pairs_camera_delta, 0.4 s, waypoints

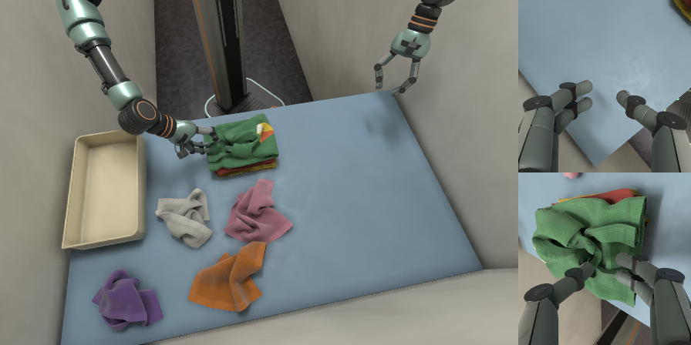R -151 -92 772, 59 17 79, -76 43 48, 26, tips 0 -22 146, 12 21 147, -12 21 146. L 376 -250 712, -17 73 66, -84 -45 28, 29, tips 0 23 145, 12 -22 147, -12 -22 147. Base. Camera 760, 0 -40 -92

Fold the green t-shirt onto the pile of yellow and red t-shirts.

R: position x=-16 y=-1 z=-14 rotation rx=-1.9 ry=-7.7 rz=+3.4 grip=-1 thumb thumb_x=+0 thumb_y=+0 thumb_z=+0 index index_x=+0 index_y=+0 index_z=+0 middle middle_x=+0 middle_y=+1 middle_z=+0 | L: position x=+0 y=+0 z=+0 grip=-1 thumb thumb_x=+0 thumb_y=+0 thumb_z=+0 index index_x=+0 index_y=+0 index_z=+0 middle middle_x=+0 middle_y=+0 middle_z=+0 | base forward=+0 left=+0 turn_left=+0.0
